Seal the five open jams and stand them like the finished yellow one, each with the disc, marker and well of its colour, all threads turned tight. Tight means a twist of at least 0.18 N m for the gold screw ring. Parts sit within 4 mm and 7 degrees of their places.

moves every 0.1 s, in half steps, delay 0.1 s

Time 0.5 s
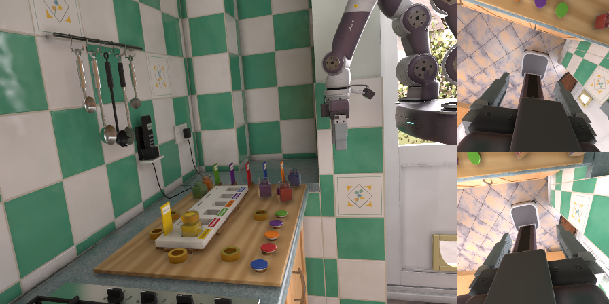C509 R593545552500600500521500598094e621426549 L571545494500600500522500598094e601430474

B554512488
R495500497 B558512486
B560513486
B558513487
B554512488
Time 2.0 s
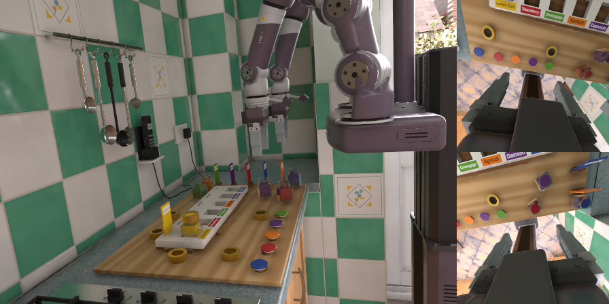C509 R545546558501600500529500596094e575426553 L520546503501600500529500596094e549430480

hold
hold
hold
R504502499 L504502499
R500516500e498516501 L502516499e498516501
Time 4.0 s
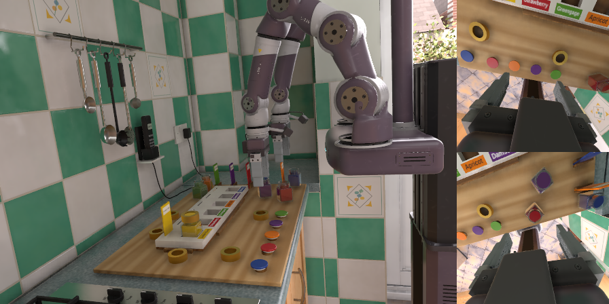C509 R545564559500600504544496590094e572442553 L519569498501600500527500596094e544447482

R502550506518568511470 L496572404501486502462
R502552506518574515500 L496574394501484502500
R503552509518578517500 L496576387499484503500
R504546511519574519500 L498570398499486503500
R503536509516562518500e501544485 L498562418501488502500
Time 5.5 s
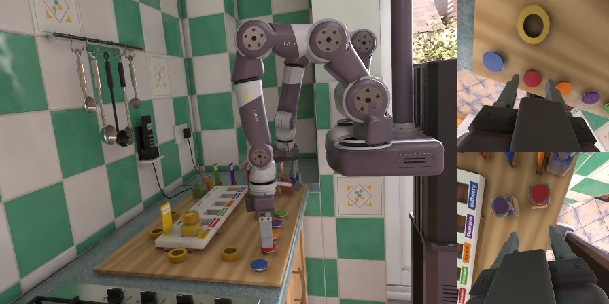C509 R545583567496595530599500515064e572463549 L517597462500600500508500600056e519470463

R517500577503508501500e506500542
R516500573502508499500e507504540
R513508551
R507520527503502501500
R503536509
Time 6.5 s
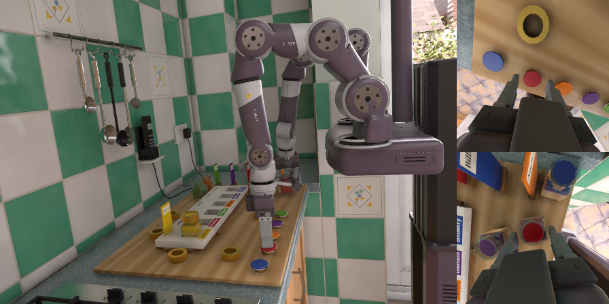C509 R548594583497595531600500510064e570474559 L517597462500600500508500600056e519470463

R504500499500500500460
R502500499501500502460
R502500499500500500490
R502498499500500500490
R502490499500500500490
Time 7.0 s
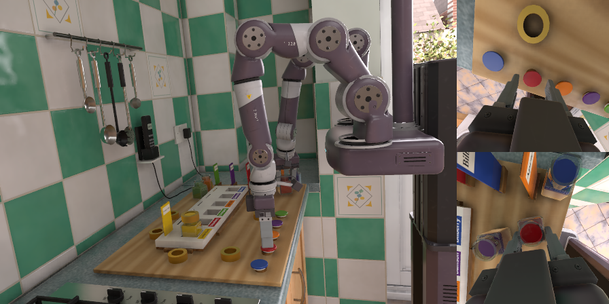C509 R548594583497595532600500509049e570474559 L517597462500600500508500600056e519470463

R500476500
R496446493500498500500
R484420484500492500500
R463410466500484500500
R443418447500476500500
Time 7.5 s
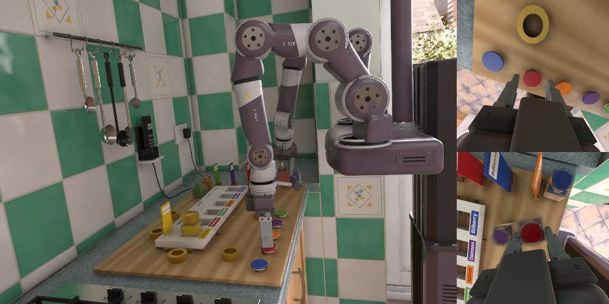C509 R544579579495595531599500516049e571460555 L517597462500600500508500600056e519470463

R424446428500466500500
R409474416500460500500
R403490410500458500500
R401496406498458501500
R403498404498456501500
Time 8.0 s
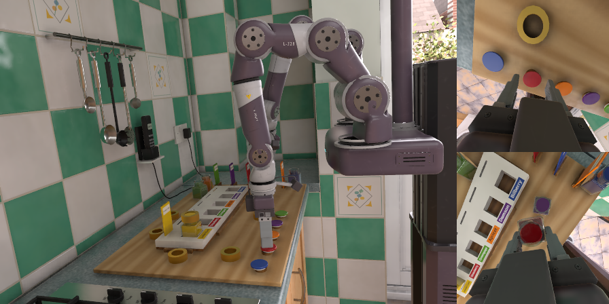C509 R523572560487595529589499545049e564455546 L517597462500600500508500600056e519470463

R403498406499456503500
R403496406499456503500
R403496406499456503500
R401498406499456503500
R402502408499456503500
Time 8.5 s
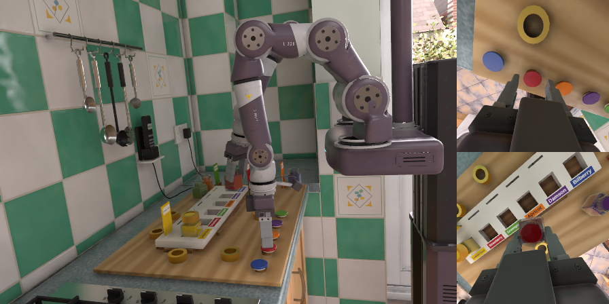C509 R497572534477595521565499576049e552461534 L517597462500600500508500600056e519470463

R404516408499458503500
R412530411499460503500
R424544424499464503500
R441550444499472503500
R467540465499482503500
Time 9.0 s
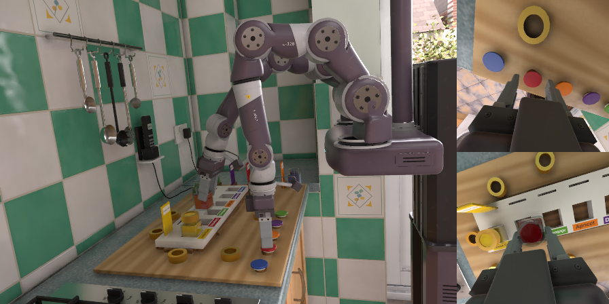C509 R474580512472595511535499594049e540477524 L517597462500600500508500600056e519470463

R485520482
R496504493499496503500
hold
R503498501
hold
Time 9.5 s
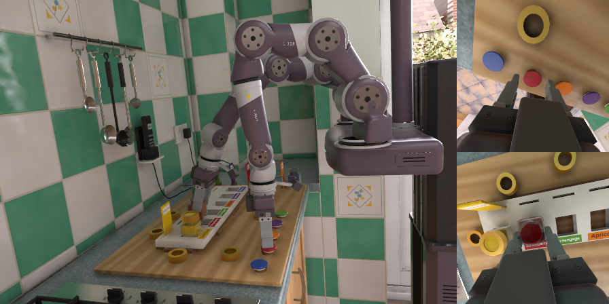C509 R471585508470595508529500596049e537484522 L517597462500600500508500600056e519470463

hold
hold
R505496503
R505494503
hold
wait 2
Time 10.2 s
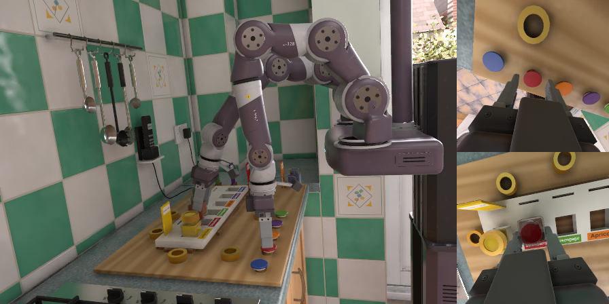C509 R471584508470595509529500596049e537484522 L517597462500600500508500600056e519470463

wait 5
R508498499 L506506500
R514500497 L509514501
R516500497502500499500 L507520502
R516500497 L505522503
R512502498 L504516501
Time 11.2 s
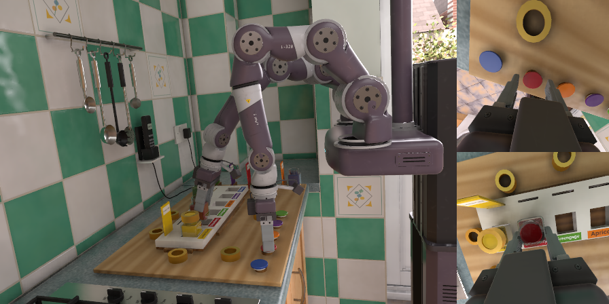C509 R472585507470595509529500596049e537484521 L518600462500600500508500600056e518473463

R508506499 L503506501500498500460
R504510501 L503500501500498500460
R503512501 L503500501500500500460
R503516501 L503498501500500500490
R504520501 L503498501500500500490
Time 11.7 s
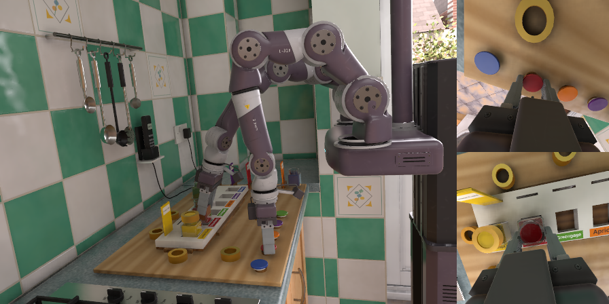C509 R474588507471595509529499596049e537486520 L518603462500600500508500600041e516475463

R503516501 L503498501500500500490
R503510501
R503504501
hold
hold
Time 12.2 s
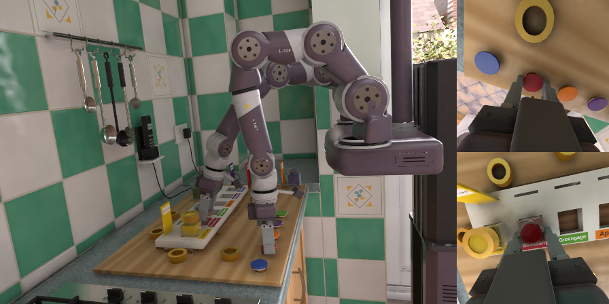C509 R474592507471595509529500596049e536488520 L518603462501600500507500600041e516475463

hold
hold
hold
L505498503
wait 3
R503500501500500500513
hold
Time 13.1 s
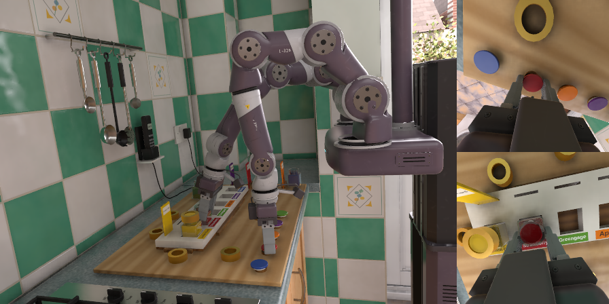C509 R474592507471595509529500596054e536488520 L518603462501600500507500600041e517475463

R503498501
hold
R503492501
R503484501
R503464503 L501492502
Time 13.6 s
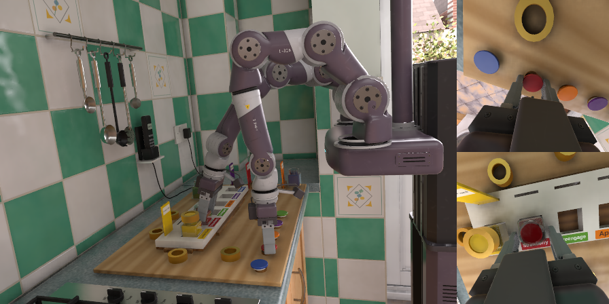C509 R474591507471595509529499596062e536488520 L518603462501600500507500600041e517475463

R504436505 L499484504501502502500
R504422518 L492466513501504502500
R504428537 L479438526498506501500
R504446564499502498500 L460420545499508498500
R507472592 L441416564500514500500
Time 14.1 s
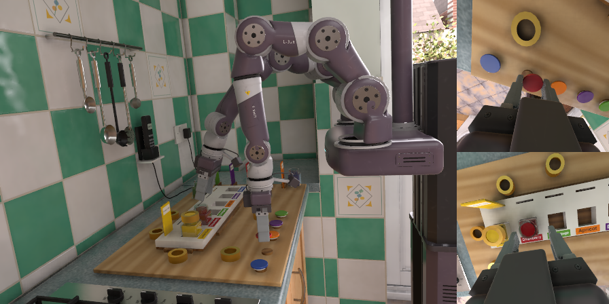C509 R474574514471595509529500596062e540474526 L513591467500600500512500599041e522464467

R508492613499500498500 L425430578500518500500
R507498624499500498500 L415456585500518500500
R507498628 L412478590500520500500
R509500628501500497500 L414490590500520500500
R511498627501500496500 L415496587503520501500
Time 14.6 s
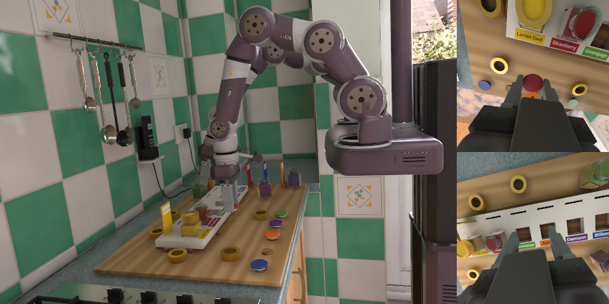C509 R475574547473596508529500596062e540469545 L490580489501600499529501596041e523462478

R509498628 L416498585503518501500
R509498628 L428498575501516502500
R509498628501502497500 L442498559501514502500
R509498628 L461500540501510504500
R511498627 L480500521
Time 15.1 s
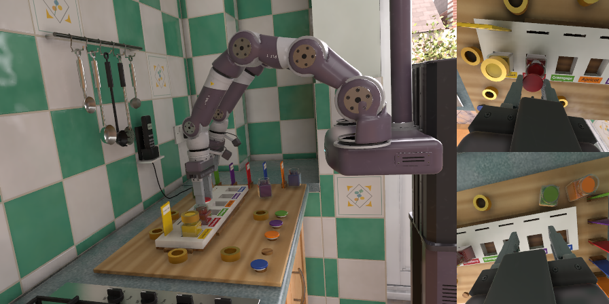C509 R477574581475597507529500596062e541471565 L472581507500600499542501591041e517473487

R511498627501500497500 L492498507503502501500
R510498625
R509498623501502497500 L501498497500500500500
R507498622
R507498609501500497500
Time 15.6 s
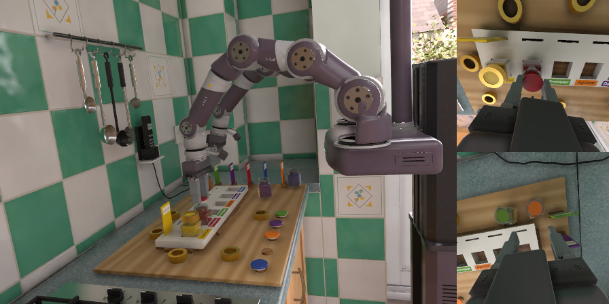C509 R478573615477597507530500596062e543480583 L471580508500600500543500590041e517474487

R506500587
R504498558
R503498528 L501498497
R501498510
hold
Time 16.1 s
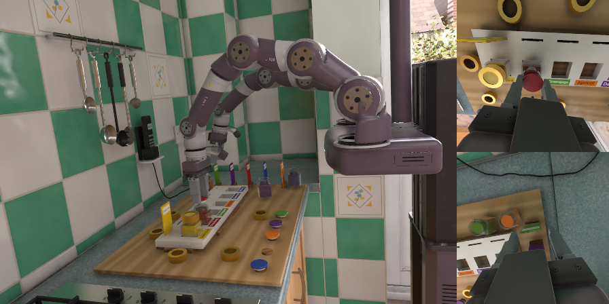C509 R479574630478597507529500596062e544488591 L471580508500600500543500590041e517474487

R501496497
hold
hold
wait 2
R502498493 L503498495
L502498493
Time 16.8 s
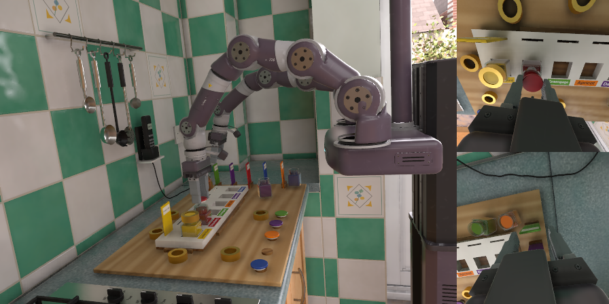C509 R479574630478597507529500596062e544488591 L471580508500600500543500591041e517474487

hold
R501496497
hold
hold
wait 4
R498510494497500499500 L501508497
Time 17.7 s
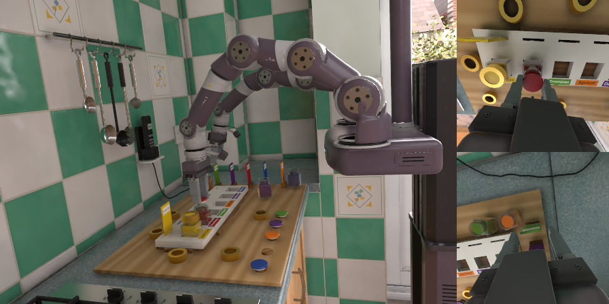C509 R479574629478597507529500596062e544488591 L471580507500600500543500591041e517474487

R493524492 L499518496
R493536492499498498500 L499520496
R496538495 L501516497
R501526497500500500500 L503508497
R504508499 L503504497500500500500
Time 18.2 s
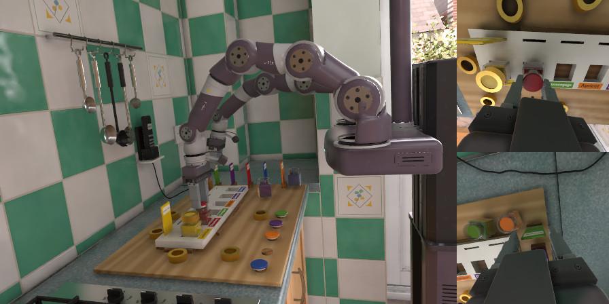C509 R477582628480598506528500596062e542496591 L471584507500600500542500591041e515476487

R504500499
R501498497
hold
R501498497500500500460 L503504497500500500513
R501498497500500500460
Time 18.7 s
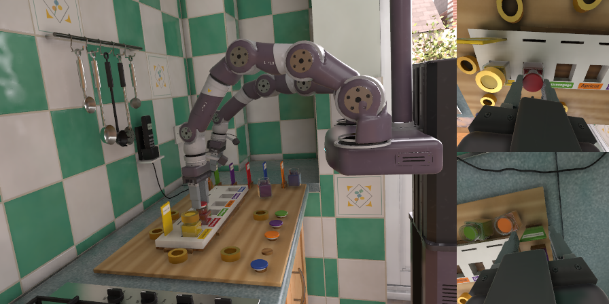C509 R477582629479598506529501596060e542496591 L471584507500600500542500591041e515477487

R501496497500500500460 L502502499
R501496497500500500490
R501496497501500502490
R503498497501500502490
hold
